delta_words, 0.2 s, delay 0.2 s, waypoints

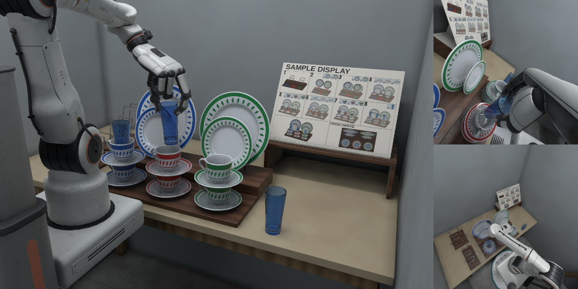R -144 302 1128, 2 100 1, 91 -2 -42, 50, tips 21 30 177, 33 100 178, 9 101 178, -14 61 80, -31 59 73. Base. Camera 1367, 0 35 94, 100 -1 0

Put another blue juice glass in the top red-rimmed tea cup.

R left 11 down 1 near 1 tipleft 1 close 14t501515498i499494499m500492498r500500500l501500501 B499500500
